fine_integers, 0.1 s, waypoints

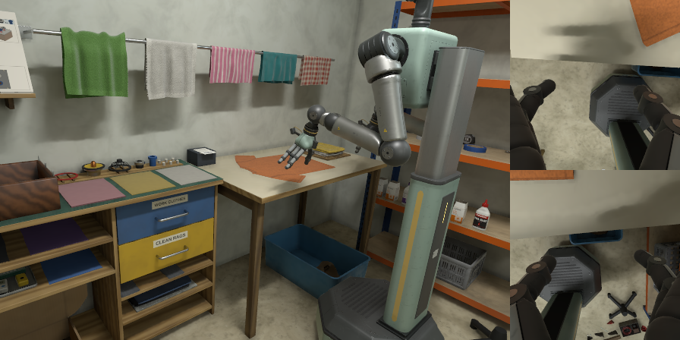R 359 -263 898, 30 -1 -96, -1 -100 0, 92, tips 0 -56 145, 23 103 129, 0 54 147, -23 99 132. L 356 262 894, 29 1 -96, 0 -100 -1, 92, tips 0 56 145, 23 -100 131, 0 -54 147, -23 -100 131. Base. Camera -583 1369 1286, 71 -64 -29, -66 -75 6
35896,-26309,89773,31013,-98,4701,9216,0,-5599,14524,2303,10273,12897,0,5387,14695,-2303,9942,13200,35552,26203,89437,-31003,67,-4615,9214,0,5573,14523,2303,-10021,13134,0,-5411,14685,-2303,-10023,13133,0,0,0

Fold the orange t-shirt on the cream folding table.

35930,-26283,87068,31016,70,4686,9216,0,-5619,14511,2303,10218,12862,0,5336,14664,-2303,10331,12812,35484,26200,86730,-31018,51,-4566,9253,0,5586,14515,2303,-10264,12900,0,-5447,14682,-2303,-10265,12899,-4,61,-1
